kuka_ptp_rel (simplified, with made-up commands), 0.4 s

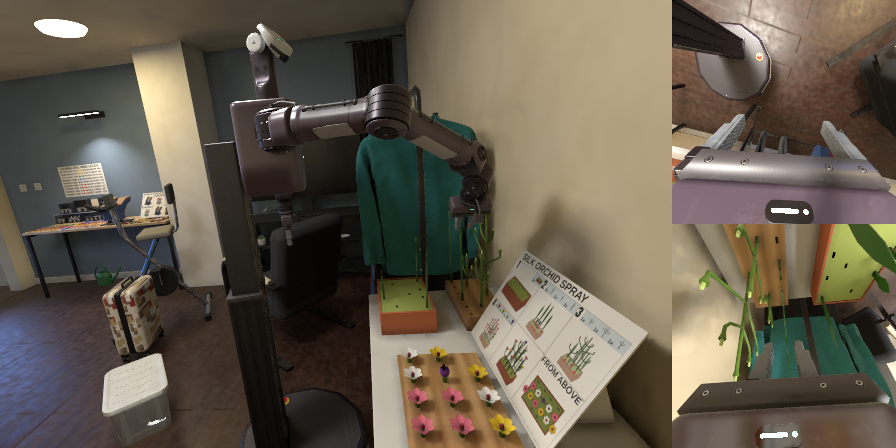R joints 93 40 -119 73 -32 34 59, 616 -154 320, 13 60 -79, -98 22 0, 30. L joints 50 121 -135 137 -10 -27 74, 46 365 210, 0 0 -100, 0 100 0, 110. Torso joints 923. Base. Camera 101 -1103 614, 11 97 -24, 99 -14 -10

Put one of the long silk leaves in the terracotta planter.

R: PTP_REL {A1 -0.79, A2 -0.89, A3 0.17, A4 -0.89, A5 0.39, A6 -0.14, A7 0.12}
L: PTP_REL {A1 0.03, A2 -0.03, A3 0.13, A4 -0.01, A5 -0.19, A6 0.00, A7 0.15}
